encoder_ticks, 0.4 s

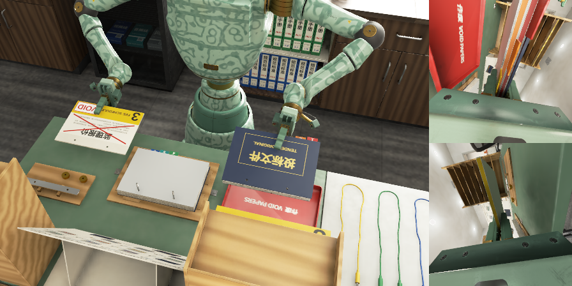R joints 18 68 -62 116 -44 -65 49, 474 -334 92, 100 1 -9, -9 0 -100, 5. L joints 92 72 -123 121 -20 -55 47, 542 321 171, 96 -13 -23, 23 0 97, 17. Torso joints 325. Base. Camera 1404 352 1147, -64 -17 -75, -26 97 0
2252,2818,1347,3371,1542,1310,2604,5,3097,2872,647,3425,1822,1418,2582,17,325,0,0,2048

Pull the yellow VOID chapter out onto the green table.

2191,2810,1297,3221,1369,1234,2844,0,3091,2872,649,3424,1808,1410,2594,0,326,0,0,2048
